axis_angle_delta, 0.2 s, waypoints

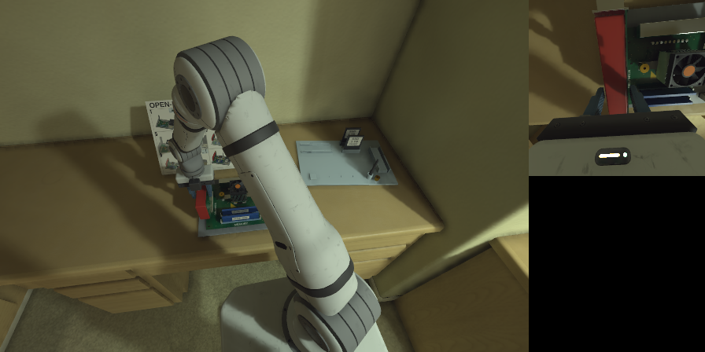R 506 261 109, 0 0 -100, -5 -100 0, 46. Camera 0 136 778, 63 -12 -77, -19 -98 0

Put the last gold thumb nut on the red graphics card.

position: 0.0 -0.3 3.5; rotation: 0.55 -0.81 0.17 0.1
